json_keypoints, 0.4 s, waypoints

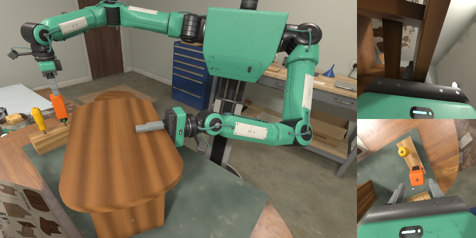R 581 -647 442, -1 1 -100, -55 -84 0, 66. L 711 -155 471, 67 -74 0, 0 0 100, 18. Base. Camera 1054 76 772, -80 -29 -53, -38 92 6
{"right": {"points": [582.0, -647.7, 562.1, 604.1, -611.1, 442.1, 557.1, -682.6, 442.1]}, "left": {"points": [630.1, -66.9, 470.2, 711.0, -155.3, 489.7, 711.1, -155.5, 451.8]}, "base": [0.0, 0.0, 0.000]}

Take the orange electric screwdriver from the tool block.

{"right": {"points": [583.8, -651.0, 535.6, 606.1, -614.5, 415.6, 558.9, -685.8, 415.6]}, "left": {"points": [629.6, -66.5, 458.0, 709.9, -155.3, 471.3, 710.2, -155.7, 451.3]}, "base": [0.1, 0.0, 0.001]}
